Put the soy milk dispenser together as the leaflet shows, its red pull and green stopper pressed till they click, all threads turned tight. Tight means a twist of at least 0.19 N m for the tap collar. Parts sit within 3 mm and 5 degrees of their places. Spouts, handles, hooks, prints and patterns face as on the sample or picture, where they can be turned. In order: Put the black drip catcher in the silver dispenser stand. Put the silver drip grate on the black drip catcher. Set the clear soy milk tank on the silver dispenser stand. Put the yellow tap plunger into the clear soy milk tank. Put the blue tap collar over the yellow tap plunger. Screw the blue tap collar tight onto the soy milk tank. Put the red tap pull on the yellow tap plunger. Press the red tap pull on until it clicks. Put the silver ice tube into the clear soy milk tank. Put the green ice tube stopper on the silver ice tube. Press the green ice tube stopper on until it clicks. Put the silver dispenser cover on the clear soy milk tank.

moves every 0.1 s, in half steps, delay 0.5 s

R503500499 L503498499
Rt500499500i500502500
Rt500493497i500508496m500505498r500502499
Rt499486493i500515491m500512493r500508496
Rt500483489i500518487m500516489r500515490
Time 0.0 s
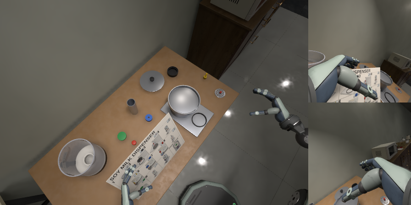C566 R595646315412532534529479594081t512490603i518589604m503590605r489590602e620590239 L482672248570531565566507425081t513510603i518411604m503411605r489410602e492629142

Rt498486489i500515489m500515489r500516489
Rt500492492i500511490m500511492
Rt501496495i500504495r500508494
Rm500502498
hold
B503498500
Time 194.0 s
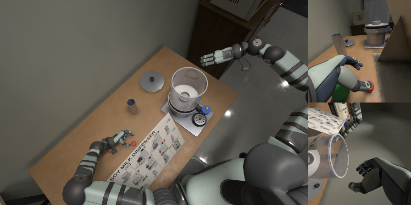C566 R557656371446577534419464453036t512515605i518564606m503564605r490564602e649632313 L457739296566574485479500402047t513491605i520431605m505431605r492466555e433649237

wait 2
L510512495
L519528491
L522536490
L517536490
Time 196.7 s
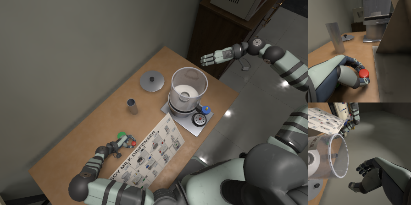C566 R557656371446577534419464453036t512515605i518564606m503564605r490564602e648632313 L460751293565574486480500402024t513480605i520444606m505442606r492466555e433658240

Lr500500498
Lr500500498
Lr500500498
R493502496504494499500 L502482501
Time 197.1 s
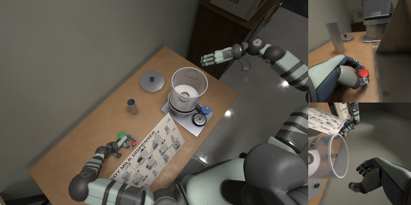C566 R557656371446577534419464453036t512515605i518564606m503564605r490564602e648632313 L460751293565574486480500402021t513477604i520444605m505443605r492466553e433658240

R481506493513482499500 L507450504t501481494r500500498
R479512492516476501500 L521426521501508496500
R489518495515478500500 L542422541500520494500
R498522499510484501500 L556424558498528491500r500499498
R502522499 L563426564499530489500
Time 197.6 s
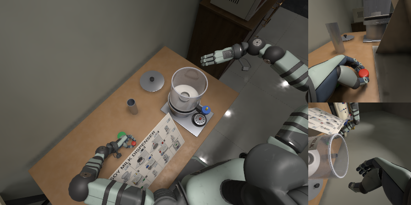C566 R557656371445577534420464453036t512515605i518564606m503564605r490564602e648632313 L460751293565574486480500402021t513477604i520444605m505443605r492466551e433657239

R502514499 L563430562501524490500
L562430559500516492500
L562428559502506492500r500499499
R501498496 L562428559504498495500
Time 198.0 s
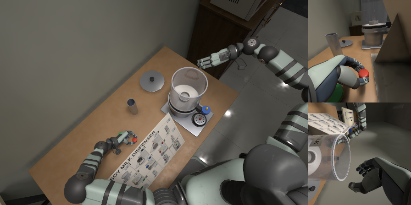C566 R553659370440573532429470437036t512515605i518564606m503564605r490564602e644632316 L466736300566572480471501404021t513477604i520444605m505443605r492466549e435647244

L563428555504488495500
L563426549503480497500
L563422543505472497500e509462490
L563418533506466500500e508456479
